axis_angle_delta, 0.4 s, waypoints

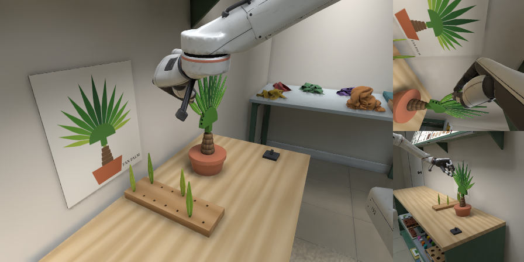R 695 -155 1130, -9 -78 -62, 95 -26 19, 0, tips 22 56 176, 24 75 178, 10 64 89, -15 61 79, -31 59 72. Base. Camera 490 480 1315, 24 -88 -40, -96 -26 -1

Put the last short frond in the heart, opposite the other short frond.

position: -0.1 -0.2 0.0; rotation: -0.82 -0.55 -0.17 0.1; gripper: 0.1; thumb: 0.5 1.5 -0.5; index: 0.3 -1.7 -0.6; middle: 0.0 0.0 0.0; ring: 0.0 0.0 0.0; little: 0.1 0.0 0.1
base: 0.0 0.0 0.0
